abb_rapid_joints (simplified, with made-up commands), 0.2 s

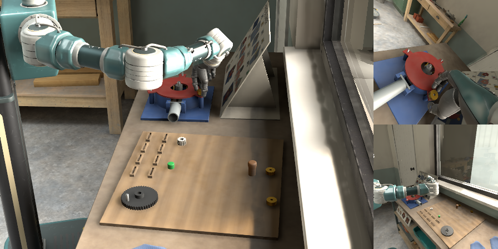R joints 89 43 -95 87 122 -63 -61, 541 -80 75, -2 1 -100, -8 100 1, 33, tips 15 23 124, 24 71 125, 6 71 125, -10 40 66, -21 39 60. Torso joints 613. Base. Camera 152 -1812 906, 17 86 -47, 98 -21 -3
MoveAbsJ [88.7,43.5,-95.3,86.7,122.1,-63.1,-60.7], v10, fine, tool0;
g_MoveTo 33.1;
Set_thumb [14.5,22.9,124.1];
Set_index [24.1,71.2,125.0];
Set_middle [6.4,70.8,125.2];
Set_ring [-9.9,40.2,66.0];
Set_little [-21.4,38.9,59.7];
Set_torso [612.5];
Set_base [0.0,0.0,0.0];

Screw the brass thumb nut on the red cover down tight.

MoveAbsJ [85.4,33.6,-90.2,72.2,124.7,-85.7,-88.8], v300, fine, tool0;
g_MoveTo 33.8;
Set_thumb [14.8,23.2,124.1];
Set_middle [6.4,71.1,124.6];
Set_ring [-10.0,39.9,66.2];
Set_little [-21.2,39.0,60.0];
Set_torso [614.9];
Set_base [0.0,0.1,0.0];
